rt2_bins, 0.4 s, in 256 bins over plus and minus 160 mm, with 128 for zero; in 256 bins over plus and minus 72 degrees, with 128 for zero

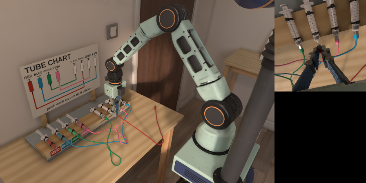R 528 23 77, -1 0 -100, 1 -100 0, 10. Base. Camera -118 660 781, 53 -66 -53, -76 -64 4

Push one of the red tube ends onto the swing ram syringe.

0 134 128 128 128 128 128 255 128 128 128
